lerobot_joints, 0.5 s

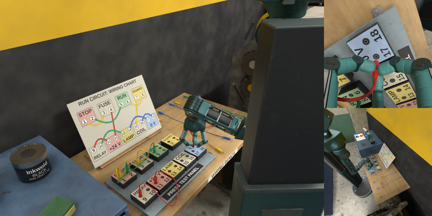R joints -70 -10 121 -40 -100 -110, 229 208 78, 0 1 -100, -98 19 0, 7, tips 0 -14 136, 7 4 134, -12 7 135. Torso joints 775. Base. Camera -655 310 757, 87 3 -48, 1 -100 -4
{"j1.pos": -70.0, "j2.pos": -9.8, "j3.pos": 121.0, "j4.pos": -39.9, "j5.pos": -100.3, "j6.pos": -110.4, "grip.pos": 5, "thumb_x.pos": 0.0, "thumb_y.pos": -13.7, "thumb_z.pos": 135.6, "index_x.pos": 7.3, "index_y.pos": 4.2, "index_z.pos": 133.5, "middle_x.pos": -12.0, "middle_y.pos": 6.9, "middle_z.pos": 135.4, "t1.pos": 774.7, "forward.pos": 0.0, "left.pos": 0.0, "turn_left.pos": 0.0}

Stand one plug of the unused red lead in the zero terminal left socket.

{"j1.pos": -69.7, "j2.pos": -10.1, "j3.pos": 119.6, "j4.pos": -39.6, "j5.pos": -98.8, "j6.pos": -109.4, "grip.pos": 0, "thumb_x.pos": 0.0, "thumb_y.pos": -4.7, "thumb_z.pos": 129.6, "index_x.pos": -0.7, "index_y.pos": -0.8, "index_z.pos": 126.5, "middle_x.pos": -1.9, "middle_y.pos": -2.1, "middle_z.pos": 126.3, "t1.pos": 774.7, "forward.pos": -0.2, "left.pos": 0.0, "turn_left.pos": 0.0}
